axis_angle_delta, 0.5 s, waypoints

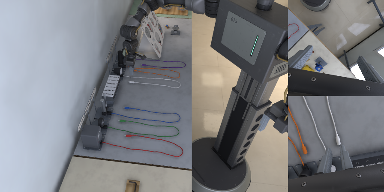R 434 -513 938, 0 0 -100, 60 80 0, 20. L 416 453 1332, 0 0 -100, 0 100 0, 110. Camera 993 658 1956, -35 -63 -69, -87 48 0

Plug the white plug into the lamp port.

right position: 0.9 0.1 -2.9
left position: 0.0 0.0 0.0; rotation: -0.01 0.04 1.00 0.1
